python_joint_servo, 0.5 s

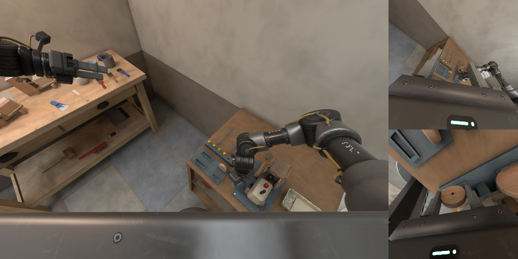R joints 64 26 -119 102 -65 -22 -42, 320 -234 853, -18 -12 -98, 49 -87 2, 55. L joints 92 73 -80 108 -42 24 -54, 557 316 1334, 44 -75 -50, -43 -66 61, 70. Torso joints 936. Base. Head 0 55. Camera 122 0 1621, 57 0 -82, 0 -100 0
right.servo_j([1.123, 0.448, -2.073, 1.781, -1.130, -0.390, -0.739])
right.gripper.move(0.055)
left.servo_j([1.604, 1.282, -1.397, 1.893, -0.731, 0.418, -0.946])
left.gripper.move(0.070)
torso.move(0.936)
base.move(0.000, 0.000, 0.000)
head.move(-0.002, 0.959)

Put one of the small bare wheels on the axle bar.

right.servo_j([1.122, 0.449, -2.141, 1.778, -1.129, -0.417, -1.000])
right.gripper.move(0.044)
